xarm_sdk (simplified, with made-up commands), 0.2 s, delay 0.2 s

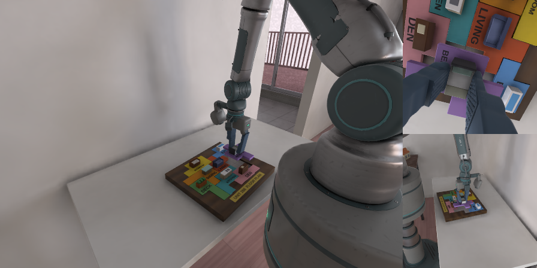R 380 -253 870, 0 0 -100, 97 -25 0, 27. Base. Camera 141 442 1331, 43 -77 -48, -87 -49 0
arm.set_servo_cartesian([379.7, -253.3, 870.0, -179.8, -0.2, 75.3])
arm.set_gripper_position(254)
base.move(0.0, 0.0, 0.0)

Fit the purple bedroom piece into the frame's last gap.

arm.set_servo_cartesian([379.6, -254.2, 854.7, -179.8, -0.2, 75.3])
arm.set_gripper_position(0)
base.move(0.0, 0.1, 0.0)
